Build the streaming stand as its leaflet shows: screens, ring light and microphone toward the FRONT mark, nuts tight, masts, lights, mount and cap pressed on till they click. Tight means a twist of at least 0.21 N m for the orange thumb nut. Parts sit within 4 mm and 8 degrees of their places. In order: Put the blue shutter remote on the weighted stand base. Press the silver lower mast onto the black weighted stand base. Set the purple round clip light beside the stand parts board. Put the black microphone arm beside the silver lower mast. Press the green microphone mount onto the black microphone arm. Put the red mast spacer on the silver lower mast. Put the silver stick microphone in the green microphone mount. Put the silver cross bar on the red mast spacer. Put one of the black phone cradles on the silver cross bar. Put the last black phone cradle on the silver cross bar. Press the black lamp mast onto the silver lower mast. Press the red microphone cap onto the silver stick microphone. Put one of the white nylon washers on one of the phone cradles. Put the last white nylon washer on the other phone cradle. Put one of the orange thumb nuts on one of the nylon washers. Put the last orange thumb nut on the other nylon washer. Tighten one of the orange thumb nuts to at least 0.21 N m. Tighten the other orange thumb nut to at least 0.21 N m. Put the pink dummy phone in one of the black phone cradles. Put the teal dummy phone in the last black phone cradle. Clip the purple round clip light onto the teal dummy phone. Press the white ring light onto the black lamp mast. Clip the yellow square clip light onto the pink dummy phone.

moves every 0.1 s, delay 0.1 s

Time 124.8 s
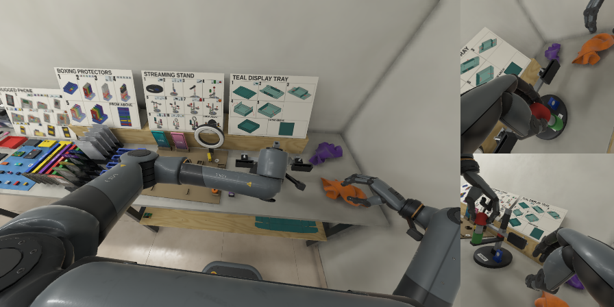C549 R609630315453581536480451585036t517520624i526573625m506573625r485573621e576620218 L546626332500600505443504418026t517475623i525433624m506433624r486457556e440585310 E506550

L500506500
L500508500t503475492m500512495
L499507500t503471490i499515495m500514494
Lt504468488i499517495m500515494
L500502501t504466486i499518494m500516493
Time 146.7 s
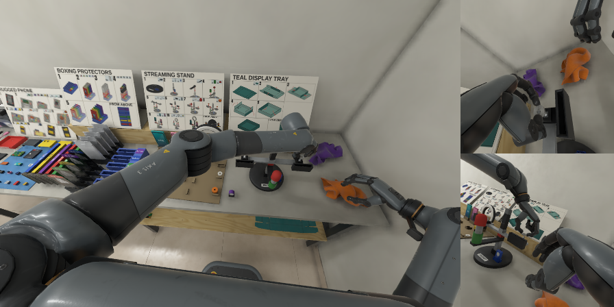C549 R609630315453581536480451585036t517520624i526573625m506573625r485573621e577620218 L580631358498600502407499462008t518472608i525439609m506455565r487458558e478568310 E506550

L500503500e505496500
L499505500e502497500
L499505500e502498500
L500508500e504500498
L500510500e504500498
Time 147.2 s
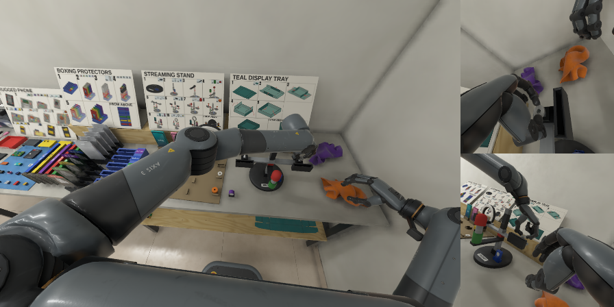C549 R609630315453581536480451585036t517520624i526573625m506573625r485573621e577620218 L580633358497600500407497462008t518472608i525439609m506455565r487458558e481566309 E506550

L500509500e504500498
L500506500e504499499
hold
hold
hold
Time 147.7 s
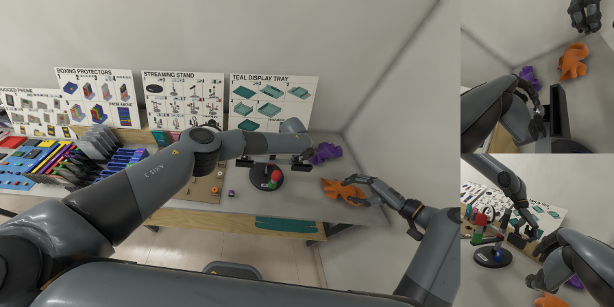C549 R609630315453581536480451585036t517520624i526573625m506573625r485573621e576620218 L580637358497600500407497462008t518471608i525439609m506455565r487458558e482566308 E506550

hold
hold
L499501500
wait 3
L500500500t500498499i500502499
L500499500t500501500i500501500
Li500499500
L500498500t500502500i500498500
Lt500503500i500497500
